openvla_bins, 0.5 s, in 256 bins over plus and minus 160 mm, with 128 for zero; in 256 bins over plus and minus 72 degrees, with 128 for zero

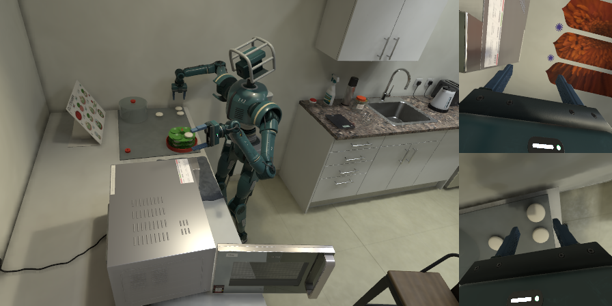R -388 -422 2266, -15 69 71, 94 -11 31, 68. L -159 -60 1323, -84 32 -45, 3 -79 -62, 88. Base. Camera 2056, 11 -80 -59

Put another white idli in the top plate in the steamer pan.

125 147 151 128 128 129 157 128 128 128 128 128 128 204 128 128 128
